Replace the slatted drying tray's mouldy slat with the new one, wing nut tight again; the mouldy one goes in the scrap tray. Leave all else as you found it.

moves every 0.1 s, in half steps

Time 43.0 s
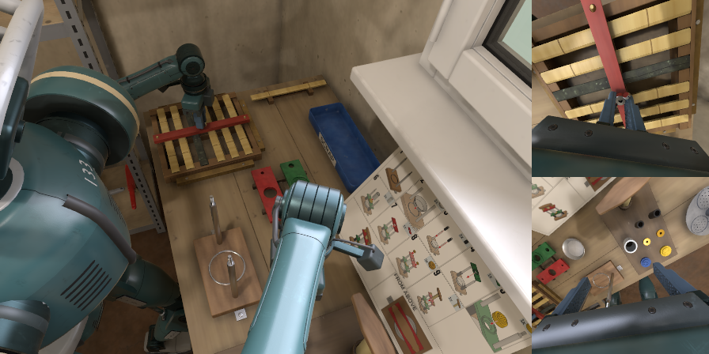C553 R514647312500600500498500400110e488581241 L456699450500600499517501598017e388663424

L504466502500502500500e494464528
L514468503500510500500e506468531
L528480504500520500500
L539490507500528500500
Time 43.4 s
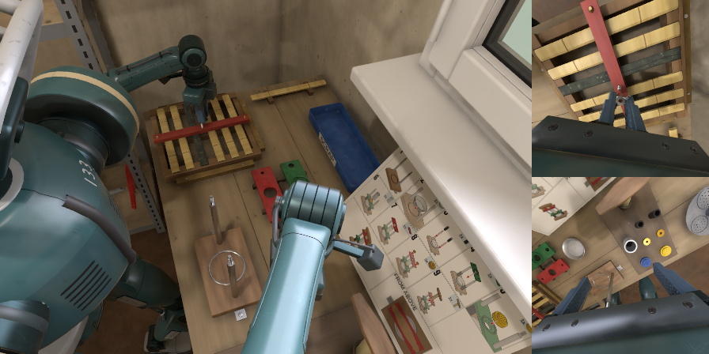C553 R514647312500600500498500400110e488581241 L459693451500600499525501597017e389657430

L547498510500534500500
L550502509500536500500
L550502509501536498500
L550502509501536498500
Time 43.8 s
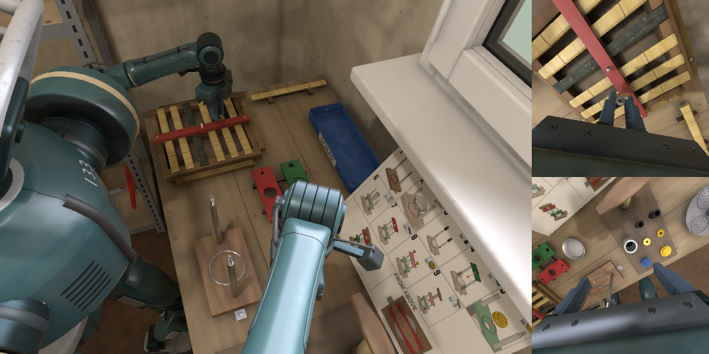C553 R514647312500600500498500400110e488581241 L468693453500600499546501589017e398653437

L550502509501536498500
L552502510500536500500
L552502510500536500500e539466528
L550504509500536500500
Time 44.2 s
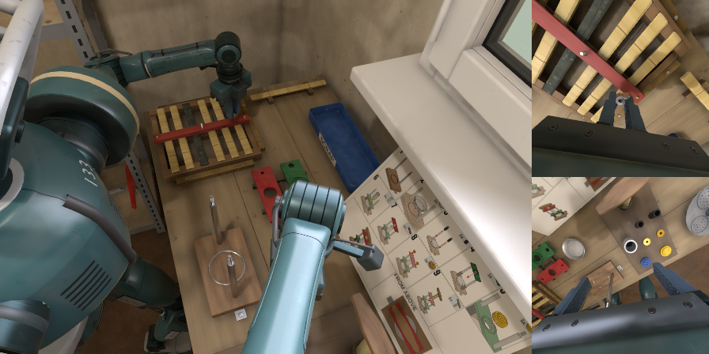C553 R514647312500600500498500400110e488581241 L480693455500600499571500571017e407648443

L550504509501536498500
L552502510501536498500
L551502507500536500500
L550502509500536500500e547470514
